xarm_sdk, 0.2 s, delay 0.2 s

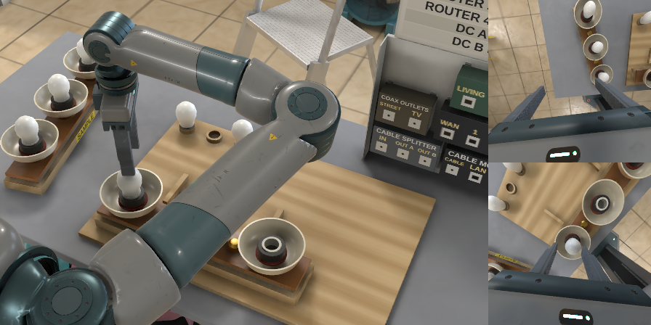R 470 -45 1048, 0 0 -100, -90 -43 0, 62. L 563 411 1205, 0 0 -100, 0 -100 0, 128. Base. Camera -264 -633 1917, 65 31 -70, 43 -90 -1
right.set_servo_cartesian([470.0, -45.3, 1048.1, 180.0, 0.2, -64.4])
right.set_gripper_position(409)
left.set_servo_cartesian([563.4, 410.9, 1205.0, 179.9, 0.0, 0.0])
left.set_gripper_position(850)
base.move(0.0, 0.0, 0.0)

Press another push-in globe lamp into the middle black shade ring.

right.set_servo_cartesian([585.6, -27.0, 1036.2, 179.9, -0.1, -36.3])
left.set_servo_cartesian([564.2, 410.7, 1204.6, 180.0, 0.1, 0.0])
base.move(0.1, -0.1, 0.0)
